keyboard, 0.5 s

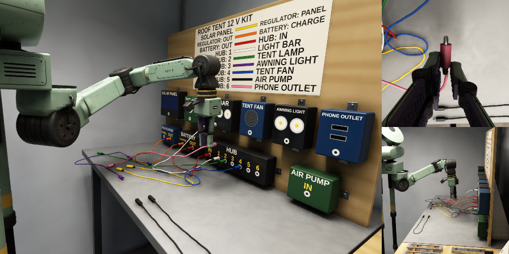R 65 174 759, 8 100 6, 53 1 -85, 12. Base. Camera 350, 1 16 99, 100 -5 0

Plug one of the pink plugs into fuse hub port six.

> d99 f82 s6 q2 l1 x12
